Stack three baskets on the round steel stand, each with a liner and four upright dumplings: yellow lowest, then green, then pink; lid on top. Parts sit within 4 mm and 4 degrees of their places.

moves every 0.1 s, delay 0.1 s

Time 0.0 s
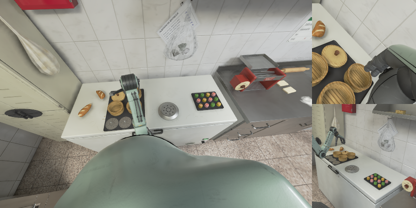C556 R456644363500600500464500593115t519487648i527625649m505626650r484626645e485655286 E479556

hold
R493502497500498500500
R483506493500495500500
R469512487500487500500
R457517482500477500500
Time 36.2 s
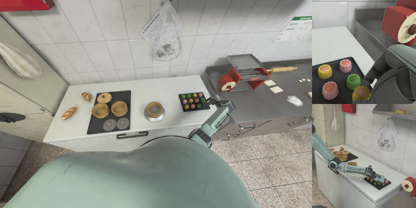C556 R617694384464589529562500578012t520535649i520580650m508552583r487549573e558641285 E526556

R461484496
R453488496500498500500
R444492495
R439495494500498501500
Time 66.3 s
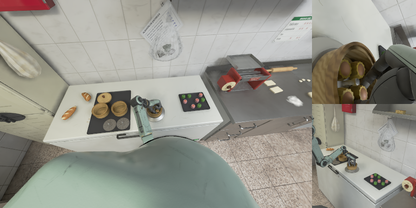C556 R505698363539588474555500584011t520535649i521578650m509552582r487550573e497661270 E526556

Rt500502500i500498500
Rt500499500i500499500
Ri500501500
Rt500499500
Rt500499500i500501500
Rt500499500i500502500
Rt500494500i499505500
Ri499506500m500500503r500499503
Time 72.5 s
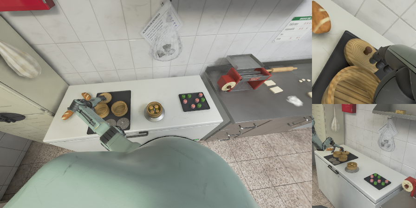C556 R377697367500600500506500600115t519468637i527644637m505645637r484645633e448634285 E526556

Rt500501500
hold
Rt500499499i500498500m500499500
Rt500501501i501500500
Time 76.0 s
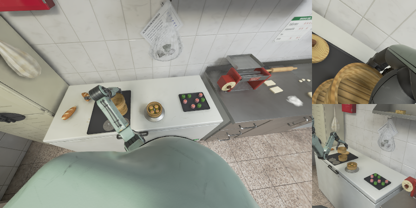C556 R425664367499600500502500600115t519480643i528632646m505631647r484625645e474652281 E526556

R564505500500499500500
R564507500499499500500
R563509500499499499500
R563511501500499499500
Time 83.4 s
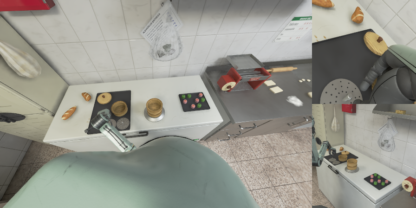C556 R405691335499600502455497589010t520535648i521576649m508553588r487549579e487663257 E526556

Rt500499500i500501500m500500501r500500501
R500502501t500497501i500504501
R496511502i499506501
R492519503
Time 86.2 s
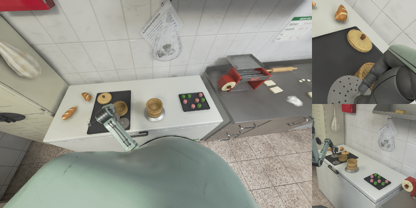C556 R422678342498600502464497593000t519543649i521570651m508554578r486550570e490663260 E526556

R560482520500509499500
R561486520500509499500
R561487520500508499500
R561487520500508499500
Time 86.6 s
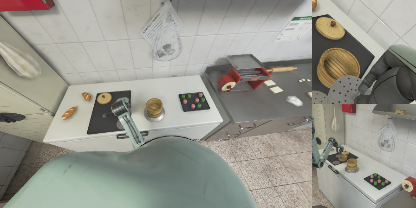C556 R445672350499600503475497597000t519543649i521570651m508554578r486551569e495663260 E526556

R562487520500509499500
R562488520500509499500
R561487520500508499500
R561488520500508499500
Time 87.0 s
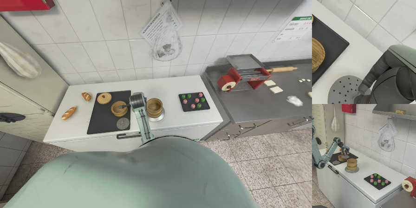C556 R472666358499600503487497599000t519543649i521570651m508554578r486551569e500663263 E526556

R559492519500507499500
R553499517500506499500
R537508512
R520515506
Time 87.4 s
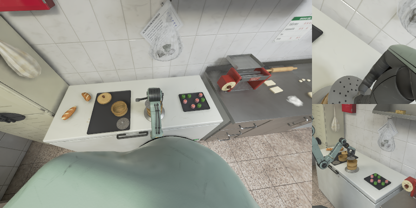C556 R496664366499600502496498600000t519543649i521570651m508554578r486551569e505662268 E526556

R508511502
R502503501500501500500
R500500500
hold
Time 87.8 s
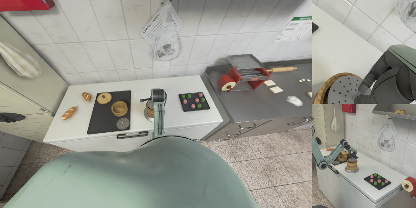C556 R499668367499600502497498600000t519543649i521570651m508554578r486551569e507663267 E526556

R500501500
R500509499501500500500
R499519498502500500500
R499527498
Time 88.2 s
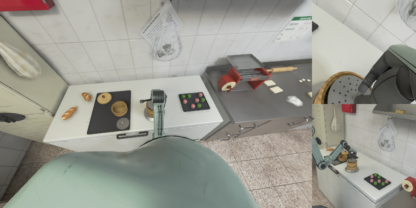C556 R499671367500600503497497600000t519543649i521570651m508554578r486551569e507663266 E526556

R500529499
R500525500501500500500
R500516500
R500508500
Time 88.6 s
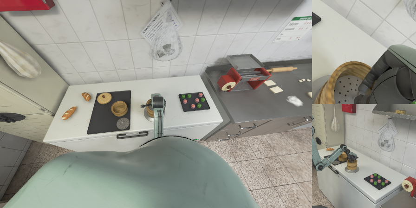C556 R499682367500600504497496600000t519543649i521570651m508554578r486551569e507665258 E526556

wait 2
Rt501504499i501496499
Rt500499500i500499500
Ri500501500
hold
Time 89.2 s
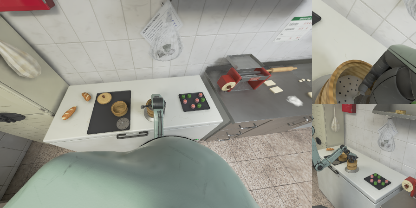C556 R499683367500600505497495600001t519543649i521571651m508554578r486551569e507665257 E526556

Rt500499500i500501500
Ri500501500
Rt500495500i499505500m500500501r500500501
Rt500492500i499508499m500498504r500498505
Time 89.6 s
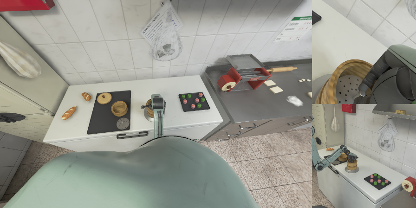C556 R499683367500600505497495600003t519541649i521572651m508554578r486551569e507665257 E526556

Rt501490499i499509499m500499504r500498507
Rt500493500m500497506r500498507
Rm500498505r500500505
Rt500499500m500499504r500500504
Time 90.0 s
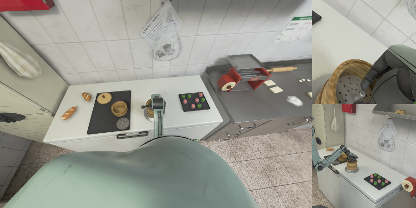C556 R499683367500600505497495600016t519531649i520581650m508551584r486548576e507665257 E526556

R500496500m500500503
R500489500
R501480500m499501502
R502471500
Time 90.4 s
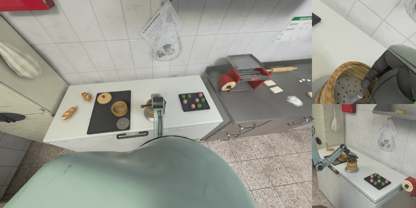C556 R499680367500600505497495600017t519531649i520582650m509551588r486548580e507665258 E526556

R512472503500501501500m500501502
R528483507499503502500m500501501
R544496511499506503500m500501501
R556505513499510506500
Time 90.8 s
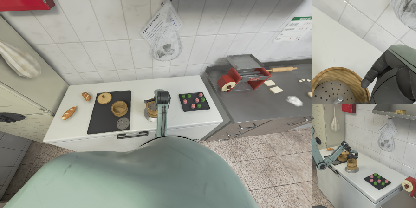C556 R511671370497600504502496600017t519531649i520582650m508552589r486548580e510663266 E526556

R562510514500513507500
R563511514501514507500
R563512514501514507500
R562512514501514507500
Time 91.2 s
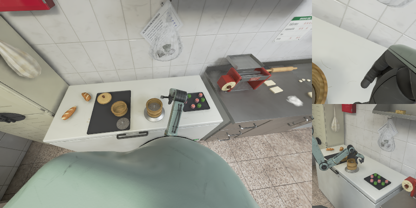C556 R534675375487599506520497598017t519531649i520582650m508552589r486548580e516662269 E526556

R562512514502515507500
R563512514503515507500
R563512513503515507500
R562512513503515506500
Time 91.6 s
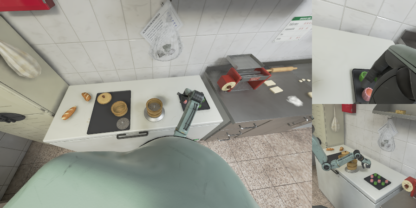C556 R565680382476596513544499590017t519531649i520582650m508552589r486548580e529657276 E526556

R561512513504515506500
R562512513505515506500
R562512513505515506500
R561512513505515505500
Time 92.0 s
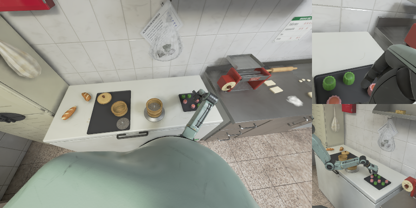C556 R589685387470593523560500580017t519531649i520582650m508552589r486548580e538653280 E526556

R557511513504513504500
R551511512503510503500
R544512511503508501500
R532515508502505500500
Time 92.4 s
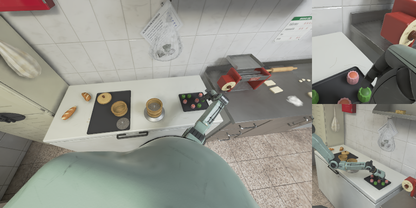C556 R616691393468589534573501568017t519531649i520582650m508552589r486548580e555641289 E526556

R519515505
R508509503
hold
hold
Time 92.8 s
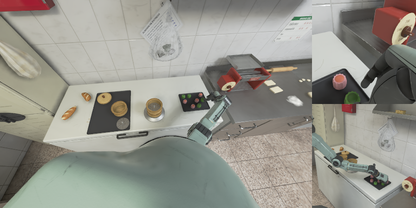C556 R621694395468588535574500567017t519531649i520582650m508552589r486548580e559636291 E526556

hold
hold
R499502502t500499500i500501500
R497509508t500495500i499504500
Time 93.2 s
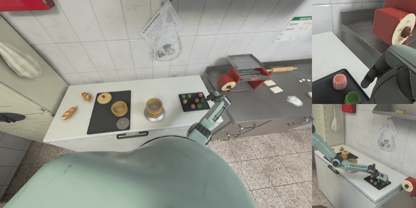C556 R621695395469588535575500567018t519531649i520583650m508552589r486548580e558637291 E526556

R494517513i499505500
R494522511t500496500
R497521506
R499513501
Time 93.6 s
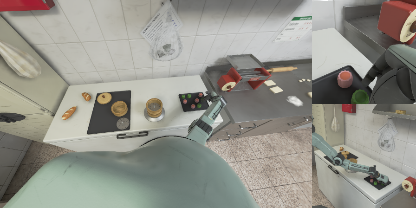C556 R619702399469588535574500567025t519526649i520587650m508552590r486548580e560633295 E526556

hold
R500501499
R500500500
Rt500503500i500498500
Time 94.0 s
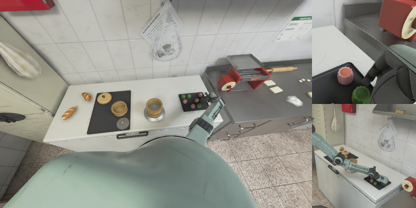C556 R619705399469588535575500567025t519526649i520587650m508552590r486548580e560632296 E526556

Rt500506500i500495500
hold
Rt500504500i500495500
Rt500504500i500495500
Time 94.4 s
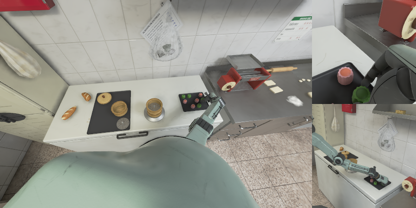C556 R619705399469588535575500567018t519531649i520583650m508552589r486548580e560632296 E526556

Ri501495500
Rt500499500i500499500
Rt500503499i500496499m500500498r500500499
R500499500i500496499m500500496r500500496
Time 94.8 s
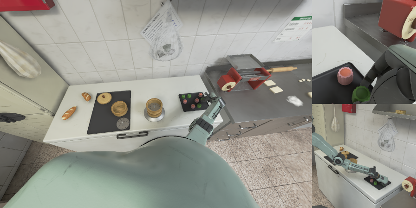C556 R619704399469588535575500567016t519532649i520581650m508552589r486548579e560632296 E526556

R500493500t501505499i501495499
R499486500m500500496r500500496
R494479499m500500496r500501497
R488473498500499500500r500501497
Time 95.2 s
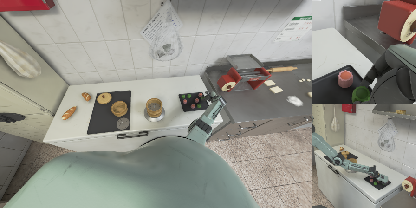C556 R618700399469588535575500566014t520533648i521580650m508553585r486549575e559633295 E526556

R482473496m500500498
R474476494500498500500
R466480493500497501500
R461482492500497501500
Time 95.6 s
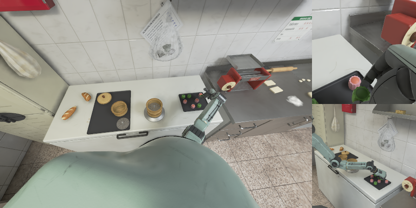C556 R609689397469589534574499568014t520533648i521579650m508553582r486550573e552642290 E526556

R453484491500496501500
R445487489500496501500
R440488487500496501500
R438488487500495500500
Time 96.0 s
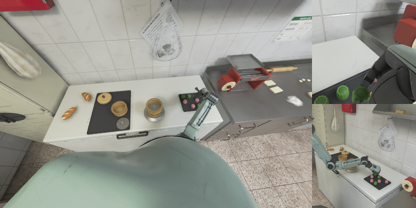C556 R584682391467588533570499571013t520533648i521579650m508553582r486550573e536654280 E526556

R439488487499495501500
R439489487499495501500
R439489487500495501500
R438489487500495501500
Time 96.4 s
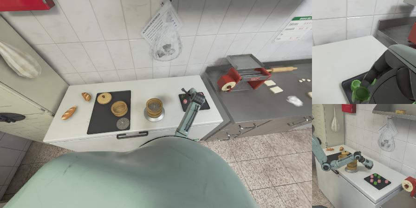C556 R561677386466589531566499575013t520533648i521579650m508553582r486550573e526659274 E526556

R438488487499495501500
R438488488499495501500
R438489488500495501500
R438489487500495501500
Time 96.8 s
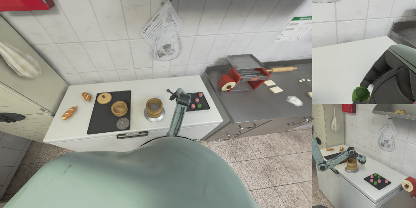C556 R534671380464589529561499579013t520533648i521579650m508553582r486550573e517663266 E526556

R438488487500495501500
R439489487500495501500
R441494487499496501500
R446500489499497501500
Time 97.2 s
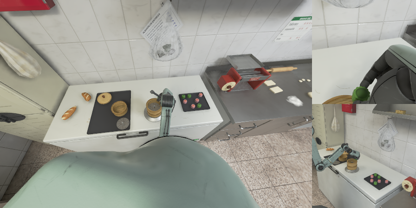C556 R507667374462588527557499582013t520533648i521579650m508553582r486550573e510664260 E526556

R463510492
R480515496
R492512499
R498504500
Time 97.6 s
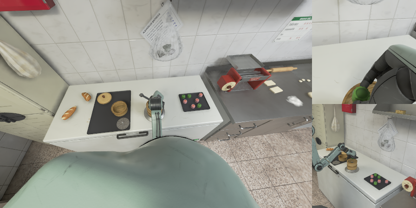C556 R493671371461588526555500583013t520533648i521579650m508553582r486550573e507665255 E526556

hold
hold
R500508499
R500518499
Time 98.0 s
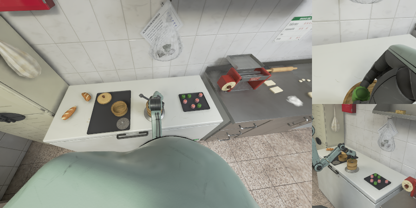C556 R493672371461588526555500584013t520534648i521579650m508553582r486550573e507665254 E526556

R501525499
R501526499
R500522500
R500516500
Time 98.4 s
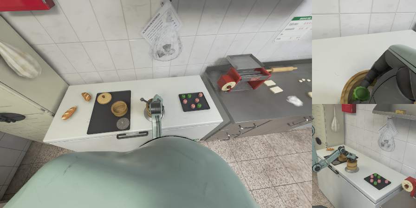C556 R493683371461588525555500584013t520534648i521579650m508553582r486550573e507666249 E526556

R500507499
hold
R500500500
hold
Ri500498500
